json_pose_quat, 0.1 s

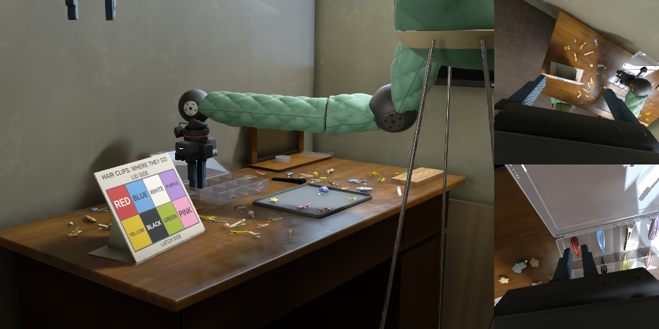R 798 -331 33, 0 0 -100, -23 -97 0, 19. L 850 -6 470, 0 0 -100, 0 -100 0, 110. Base. Camera -112 1153 450, 45 -87 -20, -89 -46 0
{"right": {"position": [0.798, -0.331, 0.033], "rotation": [0.002, 0.994, -0.114, -0.001], "gripper": 0.019}, "left": {"position": [0.850, -0.006, 0.470], "rotation": [0.001, -1.000, 0.000, 0.001], "gripper": 0.110}, "base": [0.000, 0.000, 0.000]}

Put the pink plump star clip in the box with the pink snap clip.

{"right": {"position": [0.785, -0.332, 0.067], "rotation": [0.001, 0.995, -0.096, -0.002], "gripper": 0.022}}
